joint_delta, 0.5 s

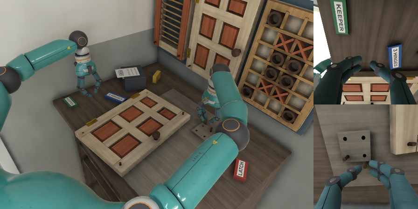R joints 123 64 -92 53 107 -91 -42, 651 -351 47, -1 0 -100, 54 84 -1, 16, tips 0 -18 145, 12 16 146, -12 16 146. L joints 122 53 -75 58 -70 99 4, 621 169 84, -12 -18 -98, 85 -52 -1, 18, tips 0 18 146, 12 -17 147, -12 -17 147. Torso joints 371. Base. Camera -128 -286 742, 75 16 -65, 25 -97 6

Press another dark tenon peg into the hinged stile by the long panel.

R500500500500500500500485t500509500i500493500m500493500 L500500500500500500500501t500500500i500500500m500501500 B500500500
